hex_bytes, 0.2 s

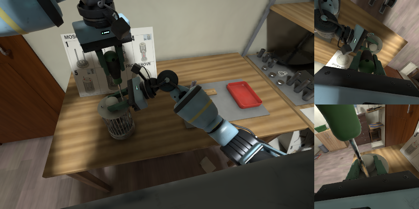R -159 392 313, -93 31 -18, -19 1 98, 40. L -119 249 322, 0 100 -1, -88 -1 -47, 33. Base. Head -12 52. Camera 1338, 0 79 61, 100 0 0

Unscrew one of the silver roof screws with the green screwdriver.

800800800800800800FD280E80A7FF8188002C4FF9800800800800800
